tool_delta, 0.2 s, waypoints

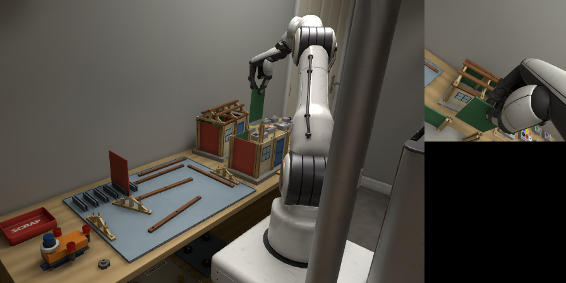R 209 283 1360, -4 100 3, -75 -5 66, 0, tips 22 57 176, 34 76 178, 9 76 178, -15 61 79, -31 59 72. Base. Camera 616, 1 36 93, 100 -4 0

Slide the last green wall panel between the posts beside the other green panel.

R500499505501500500500t503526490i498488496m499488494r500500500l501500500 B500500500
